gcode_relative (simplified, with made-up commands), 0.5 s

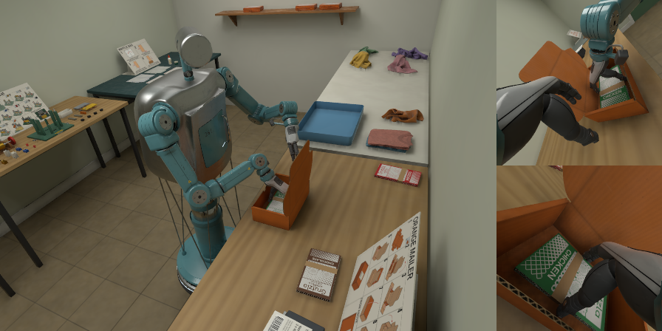R 440 -23 776, -2 -6 -100, 100 -5 -2, 96, tips 15 -10 123, 21 109 122, 4 109 123. L 446 138 917, 19 -10 -98, -41 90 -17, 74, tips 15 -2 125, 21 -91 125, 4 -91 125. Base. Camera 824 -1011 1686, -39 74 -55, 91 41 -9

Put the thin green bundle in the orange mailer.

T1 M100 (thumb) -0.2 -37.0 -2.1
T1 M100 (index) 1.6 26.2 -5.9
T1 M100 (middle) 0.0 11.0 -1.4
T2 G91 G1 X0.0 Y0.0 Z0.0 A0.0 B0.0 C0.0 S73.8
